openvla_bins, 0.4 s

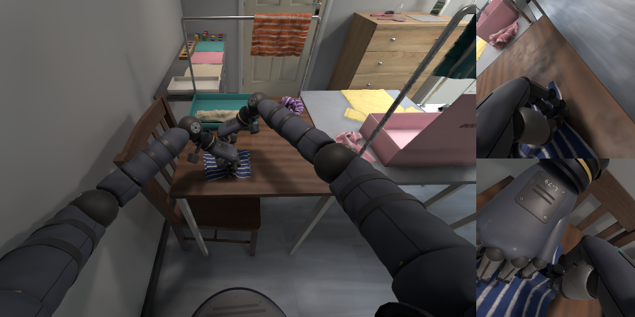R -39 -40 740, -1 67 74, -100 -1 -1, 0, tips 13 43 125, 21 52 126, 2 51 126, -12 46 122, -27 49 109. L -38 49 692, 0 67 74, -100 1 0, 0, tips 16 -48 120, 30 -55 125, 4 -59 126, -13 -54 122, -27 -55 109. Base. Head -4 48. Camera 1346, 0 -67 -74

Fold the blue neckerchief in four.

129 122 121 128 128 128 0 128 128 128 128 128 128 128 128 128 128 128 128 128 128 128 128 116 113 128 128 128 0 127 128 129 128 128 128 128 129 128 128 129 128 128 130 128 128 128 128 128 128
